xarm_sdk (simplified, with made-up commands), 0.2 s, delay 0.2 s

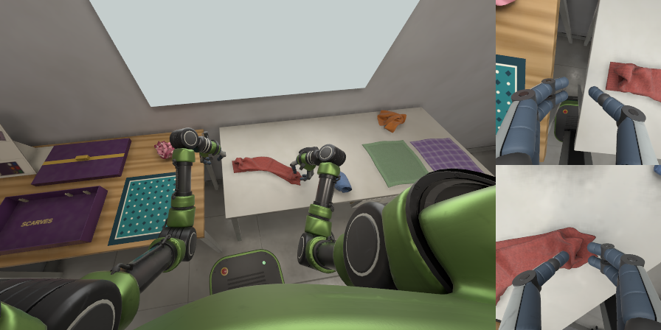R 473 -347 843, 2 2 -100, -77 -64 -2, 27, tips 0 -23 146, 12 22 146, -12 22 146. L 586 58 921, 23 0 -97, 1 -100 0, 30, tips 0 24 145, 12 -23 146, -12 -23 147. Base. Head -11 57. Camera 103 -14 1589, 53 -10 -84, -19 -98 0
right.set_servo_cartesian([473.4, -346.9, 843.5, -178.6, 0.1, -50.1])
right.set_gripper_position(184)
right.move_thumb(0.0, -22.7, 145.6)
right.move_index(11.5, 21.6, 146.4)
right.move_middle(-11.5, 21.7, 146.5)
left.set_servo_cartesian([586.1, 58.2, 921.1, 180.0, -13.3, 0.7])
left.set_gripper_position(200)
left.move_thumb(0.0, 24.0, 145.3)
left.move_index(11.5, -22.7, 146.5)
left.move_middle(-11.5, -22.8, 146.7)
base.move(0.0, 0.0, 0.0)
head.move(-10.8, 57.0)

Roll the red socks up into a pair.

right.set_servo_cartesian([476.0, -342.6, 831.1, -177.9, 0.1, -50.1])
right.set_gripper_position(182)
right.move_thumb(0.0, -22.5, 145.5)
right.move_index(11.5, 21.0, 146.1)
right.move_middle(-11.5, 22.1, 146.4)
left.set_servo_cartesian([565.2, 139.1, 929.9, 180.4, -19.2, 0.6])
left.set_gripper_position(201)
left.move_thumb(0.0, 24.2, 145.3)
left.move_index(11.5, -22.6, 146.5)
left.move_middle(-11.5, -23.1, 146.8)
base.move(0.0, 0.1, 0.0)
